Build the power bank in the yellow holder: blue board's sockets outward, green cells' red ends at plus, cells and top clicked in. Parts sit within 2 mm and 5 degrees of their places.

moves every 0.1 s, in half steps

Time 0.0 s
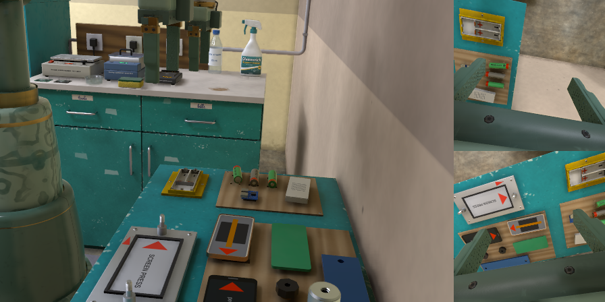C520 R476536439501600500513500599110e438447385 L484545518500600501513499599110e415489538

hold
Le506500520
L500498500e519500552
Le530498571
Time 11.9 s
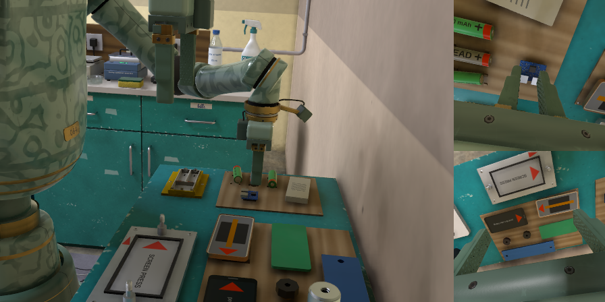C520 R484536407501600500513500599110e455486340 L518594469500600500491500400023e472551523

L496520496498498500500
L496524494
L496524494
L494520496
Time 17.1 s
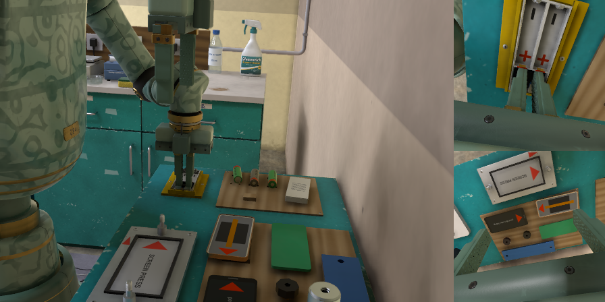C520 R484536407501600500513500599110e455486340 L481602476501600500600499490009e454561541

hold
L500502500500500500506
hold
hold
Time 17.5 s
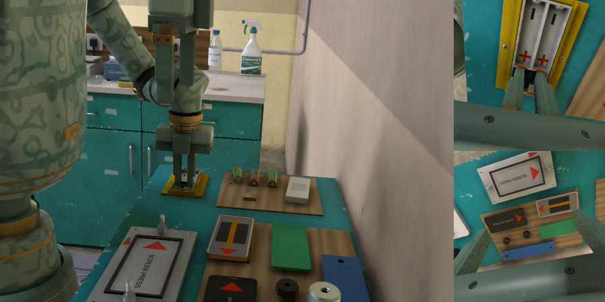C520 R484536407501600500513500599110e455486340 L481602476501600500600499490015e454561541

hold
L500492500
L500474500
L512456504500510500500e526484503
L532444511500524500500e540472505
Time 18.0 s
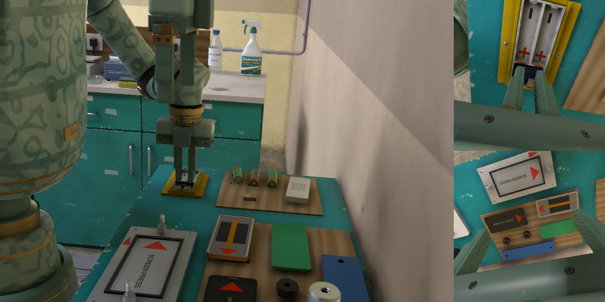C520 R484536407501600500513500599110e455486340 L482597476501600500599499487015e457559542

L558450519500548500540e542468507
L581470524500578500540e538468507
L593488528500598500540
L599496530500606500526
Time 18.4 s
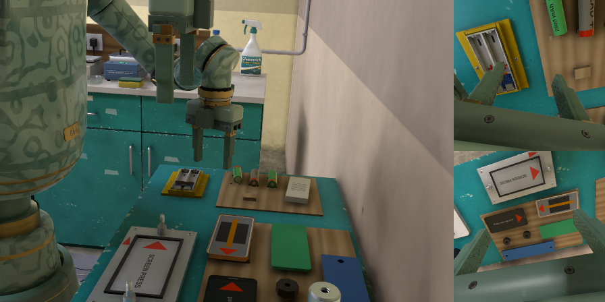C520 R484536407501600500513500599110e455487340 L498590481500600500580500440064e465553542

L599498530498606498500
L599500530498606498500e513500468
L591504528500594498500e515500464
L579508524500574498500
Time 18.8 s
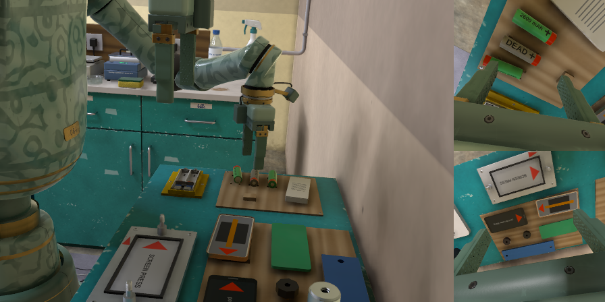C520 R484536407501600500513500599110e455486340 L519590488499600499516500401080e468552536

L562516519500550496500
L542524513500528496500
L522522507
L508510504500502498500
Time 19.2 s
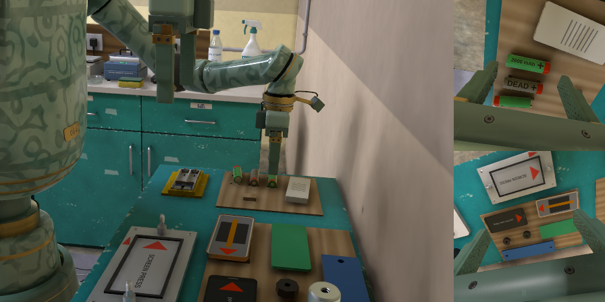C520 R484536407501600500513500599110e455486340 L529594491500600499491499400080e471551532

hold
hold
L498510500
L498518500
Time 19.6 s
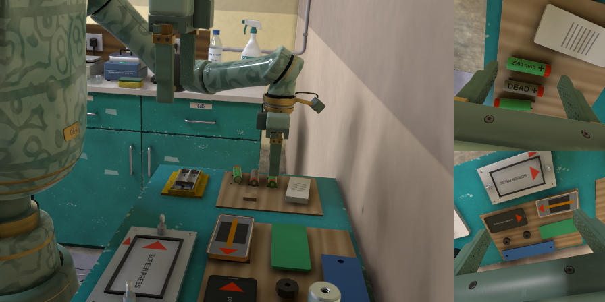C520 R484536407501600500513500599110e455486340 L529595491500600499491499400080e470552532

L498522500502498500500
L500520502
L498514500
L498508500
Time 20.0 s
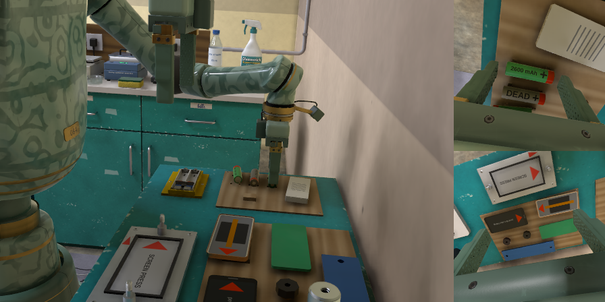C520 R484536407501600500513500599110e455486340 L529599491500600500492500400080e469553531

hold
hold
hold
L500498500500500500480
hold
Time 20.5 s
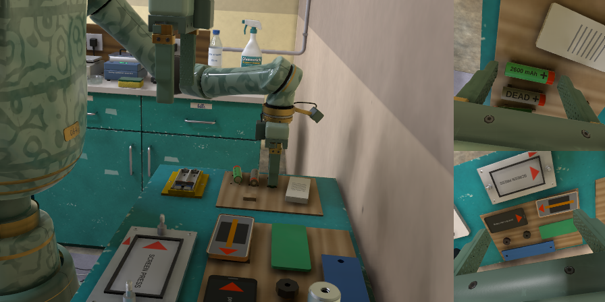C520 R484536407501600500513500599110e455486340 L529600491500600500492500400074e469553531

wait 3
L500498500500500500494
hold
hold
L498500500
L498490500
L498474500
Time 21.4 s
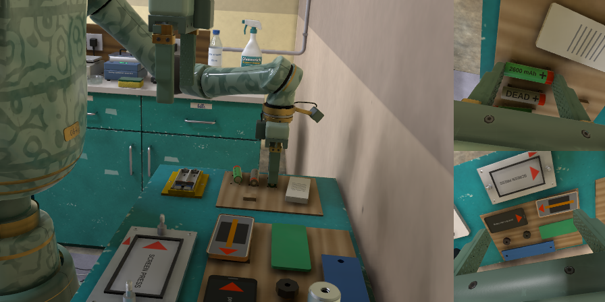C520 R484536407500600500513500599110e455486340 L529599491500600500492500400064e469552531

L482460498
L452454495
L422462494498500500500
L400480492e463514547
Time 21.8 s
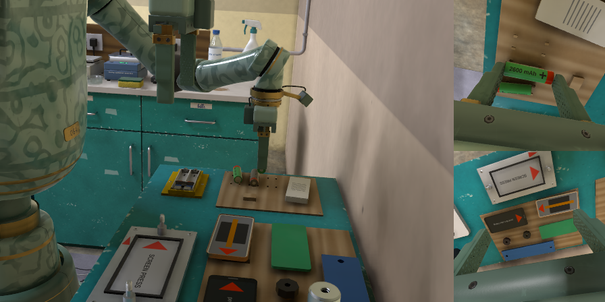C520 R484536407500600500513500599110e455486340 L522591490501600500492500400065e467552537

L388494493498500504504e457516547
L386500493498500504500e459510545
L392502490498500502504e461508541
L404506492498500502500e463508531
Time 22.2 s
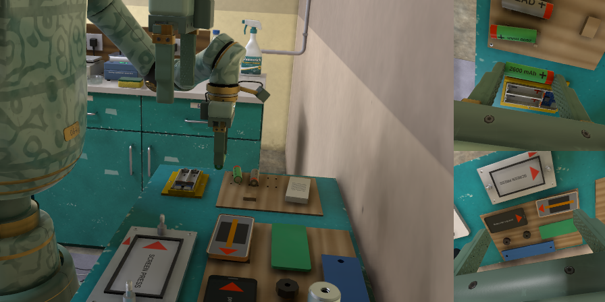C520 R484536407500600500513500599110e455486340 L497590488501600498492498400064e458555547

L422512494e466512521
L448518495
L472518497
L488508498
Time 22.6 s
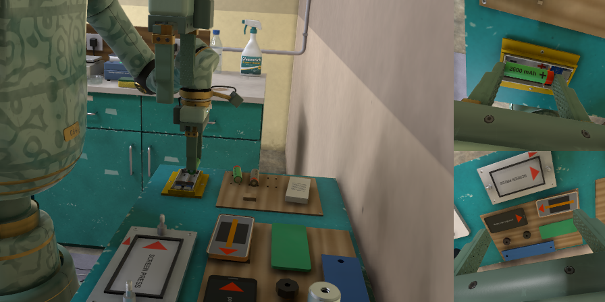C520 R484536407500600500513500599110e455487340 L485593487500600497492497400064e452558549

L496502500
hold
hold
L500506502498500500500
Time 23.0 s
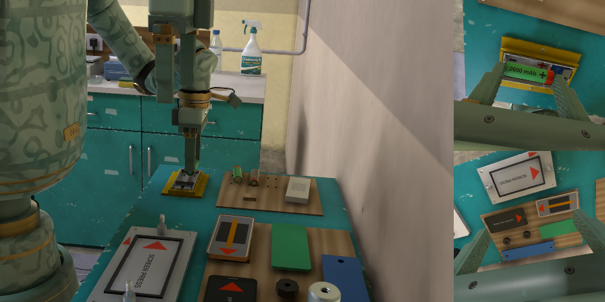C520 R484536407501600500513500599110e455487340 L484593487500600497492497400064e452558549

L500512502
L500512500
L500510500
L500506502
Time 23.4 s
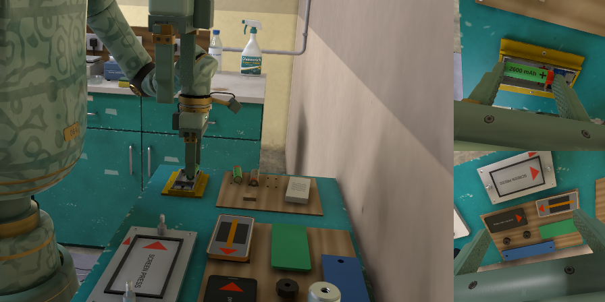C520 R484536407501600500513500599110e455487340 L485596487500600496492496400064e449560549

L500502504
L500504504
L500510502502500500500
L500512500504500500500
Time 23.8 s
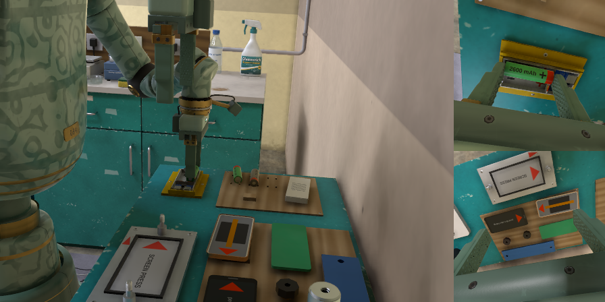C520 R484536407501600500513500599110e455487340 L485598487500600497492497400064e448560549

L500512500506500500500
hold
L498504500
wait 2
L498504500502500500510
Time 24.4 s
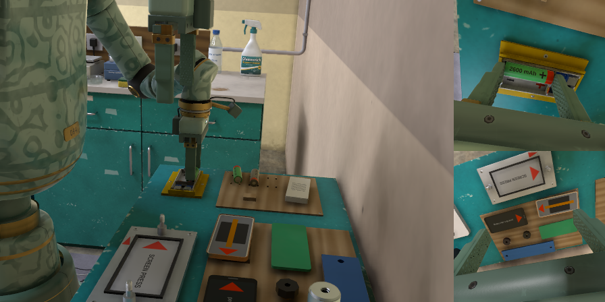C520 R484536407501600500513500599110e455487340 L485598487500600498492498400064e449560548

L498504500502500500509
L500502500
L500500500502500500500
L500494500
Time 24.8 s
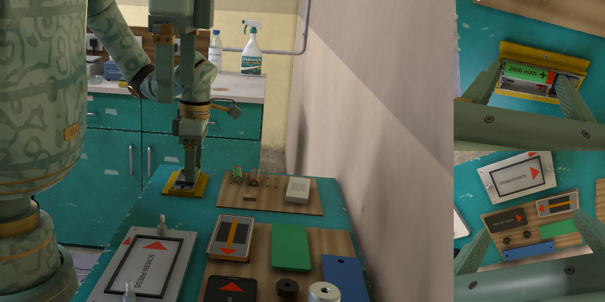C520 R484536407501600500513500599110e455487340 L485599487500600499492499400073e449560548

L500486502
L500484502
hold
L498496500
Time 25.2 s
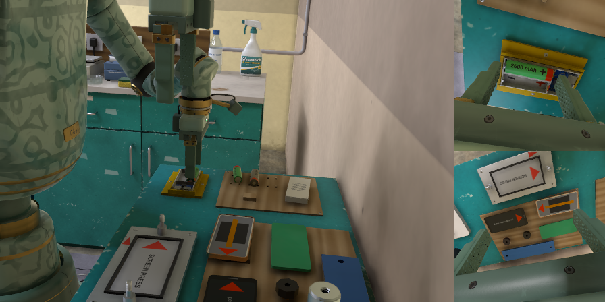C520 R484536407501600500513500599110e455487340 L485597487500600500492500400073e450559548

hold
L500498500500500500471
hold
hold
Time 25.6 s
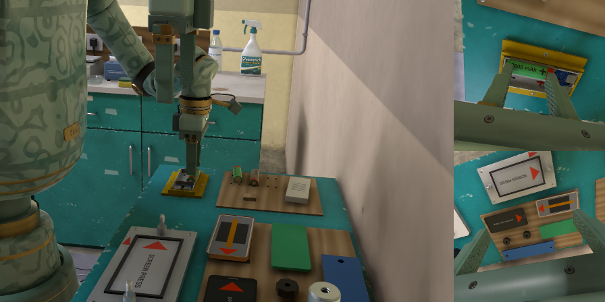C520 R484536407501600500513500599110e455487340 L485597488500600500492500400044e451559549

hold
L500504500
L500512500e486510492
L498518500
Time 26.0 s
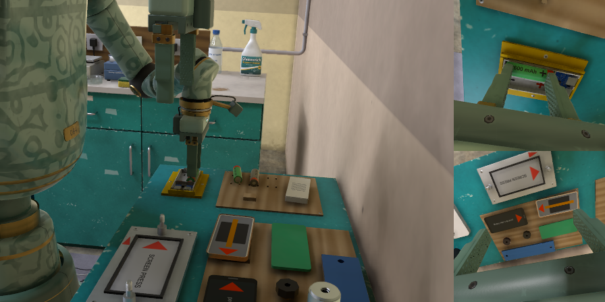C520 R484536407501600500513500599110e455486340 L485598487500600500492500400044e450560548

L496520500
L496524500
L496530500
L496532500
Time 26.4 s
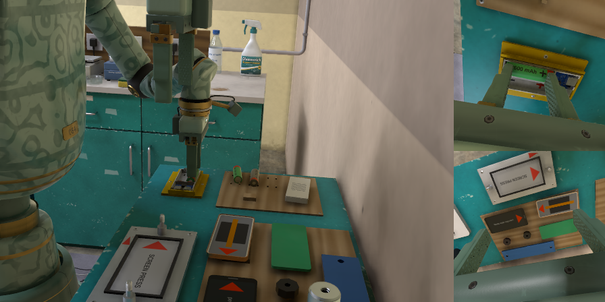C520 R483536407501600500513500599110e455486340 L485598487501600500492500400044e449560547

hold
hold
L496518500
L498500500
L512474504
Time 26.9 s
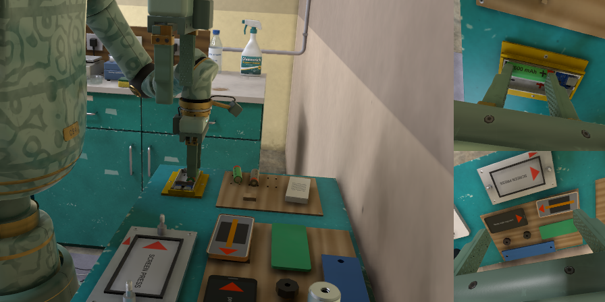C520 R484536407500600500513500599110e455487340 L485598487500600500492500400044e450560548

L530450511498498500536
L560456521498492500500
L585478528500488500500
L589498530500488500500
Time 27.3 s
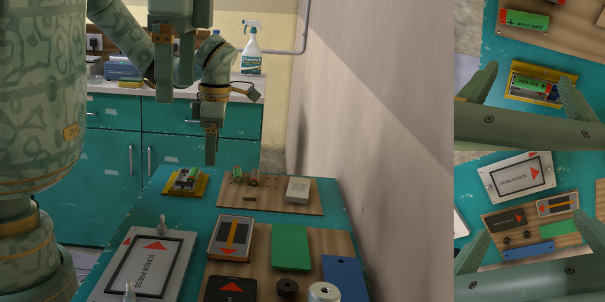C520 R484536407501600500513500599110e455486340 L497590492500600500497500400080e458554549

L577510524500490500500
L552520517
L528522509500498498500e492516480
L510516504
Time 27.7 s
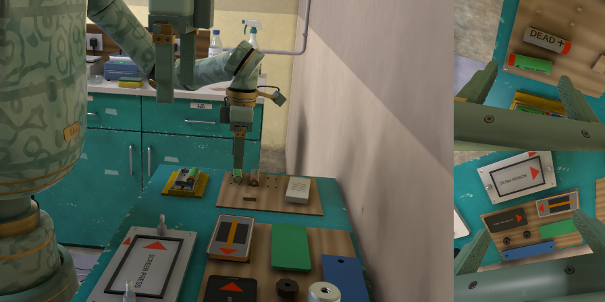C520 R484536407501600500513500599110e455486340 L509593495499600500501500400080e460554546

hold
hold
hold
L500510502
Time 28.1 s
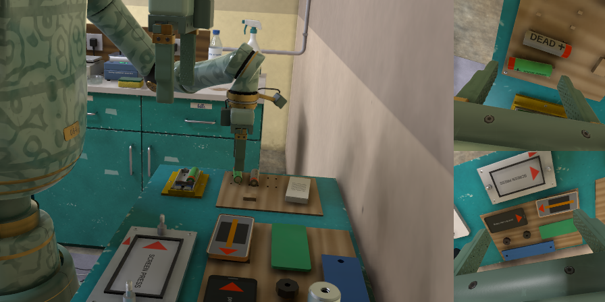C520 R484536407501600500513500599110e455486340 L509594495500600500502500400080e459555545

L500518500500498500500
L500522500
L498520498500498498500
L498514500
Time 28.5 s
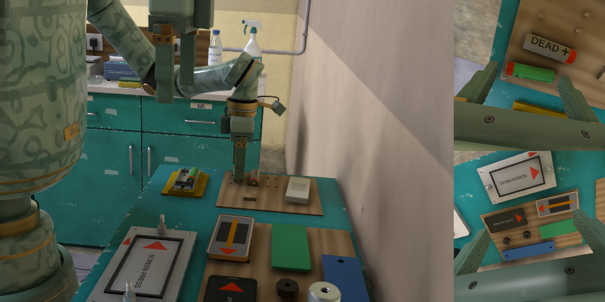C520 R484536407501600500513500599110e455486340 L509599495500600500503500400080e458557544

L498508500
hold
L500500500
hold
L500498500500500500480
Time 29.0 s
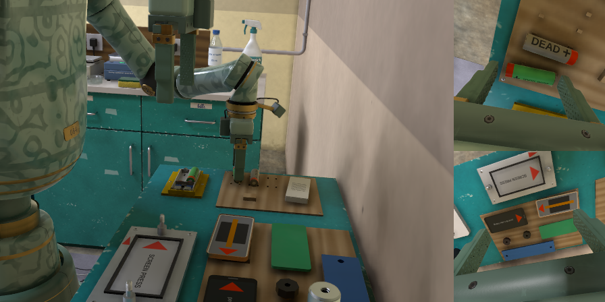C520 R484536407501600500513500599110e455486340 L509600496500600500503500400080e457557544

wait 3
L500500500500500500494
hold
hold
L498484500500498500500
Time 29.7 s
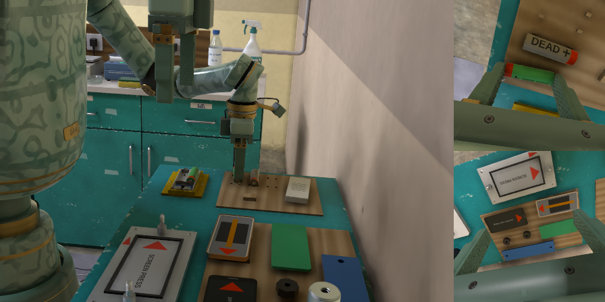C520 R484536407501600500513500599110e455486340 L509600496500600500503500400064e457557544

L496468500500492500500
L486460496500462500500
L474462493500430502500e510484518
L470472493502410502500e508486518
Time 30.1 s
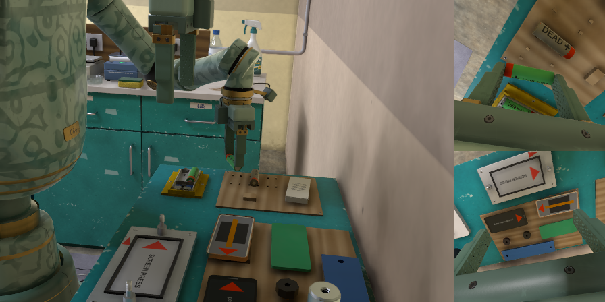C520 R484536407500600500513500599110e455486340 L506592494501600500538499408064e459554547

L468484493502402502500e506484518
L468492493500400502500e504484518
L468494493500398502500e504486518
L466496491500398502500e504488516
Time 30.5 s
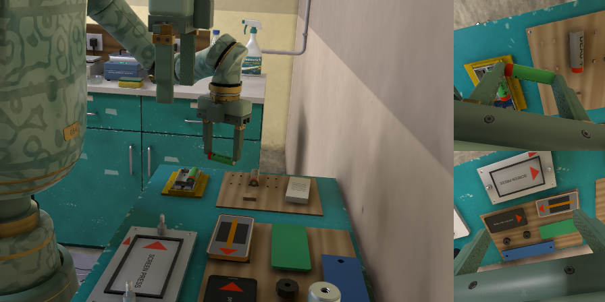C520 R484536407500600500513500599110e455486340 L499590493500600500591500458064e460551551

L466496491500396504500e504488514
L468498493500398504500e502490514
L468500493500398502500e500490512
L468500493500398502500e498492512
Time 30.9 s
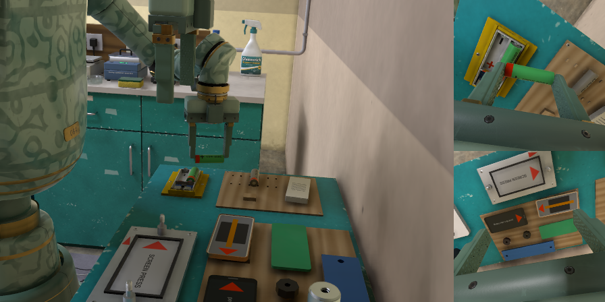C520 R484536407501600500513500599110e455486340 L492590491499600500595501532064e461549554

L468500491500398502500e498494510
L466500491500398502500e496496510
L466502493498398502500e494496510
L464506491498402502500e490500510
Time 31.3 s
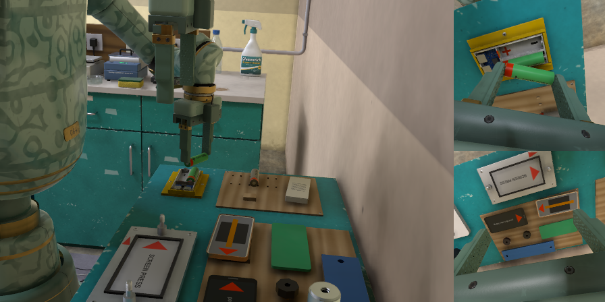C520 R484536407500600500513500599110e455486340 L485590489499600498547503588064e460548556

L464508491498410502500e488504506
L470512493500438500500
L476516495500466500500
L486512496
